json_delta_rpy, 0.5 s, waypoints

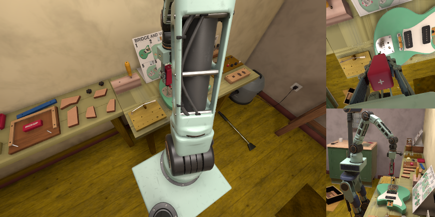R 426 -179 180, 0 0 -100, 0 -100 0, 41. Base. Camera -21 102 670, 48 -27 -83, -49 -87 0

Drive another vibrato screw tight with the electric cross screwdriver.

{"arm": {"position": {"x": 0.7, "y": 0.0, "z": -13.3}, "rotation": {"roll": -0.2, "pitch": -0.2, "yaw": -0.1}, "grip": 0.23}}
